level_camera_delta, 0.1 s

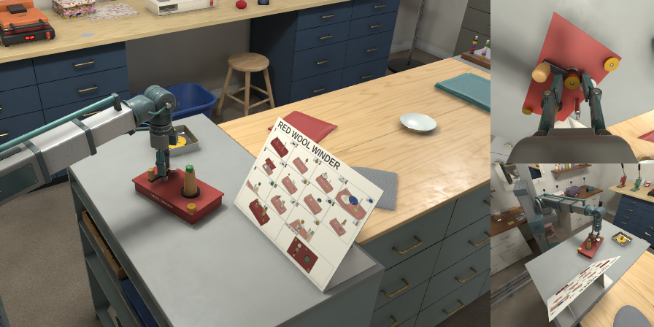R -220 895 1297, 0 100 0, 14 0 99, 34. Base. Camera 986, 2 56 83, 100 -4 0

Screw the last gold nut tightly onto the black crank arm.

R500500500501430501481 B500500500
